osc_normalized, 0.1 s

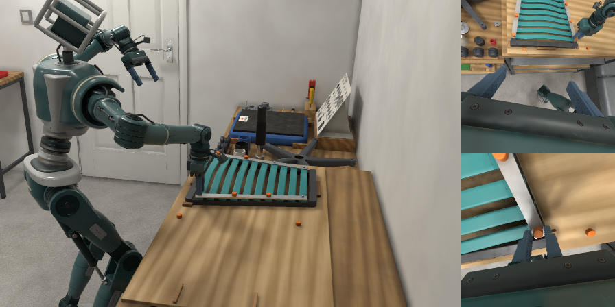R 292 -469 866, 0 -1 -100, -71 -71 1, 23. L 323 -37 1160, 26 -54 -80, -86 -51 7, 110. Base. Camera -542 -1752 1641, 55 74 -38, 81 -59 3

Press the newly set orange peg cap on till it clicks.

[-0.003, 0.003, 0.006, 0.000, 0.000, 0.000, 0.59, 0.000, 0.000, 0.000, 0.000, 0.000, 0.000, -1.00, 0.000, 0.000, 0.000]
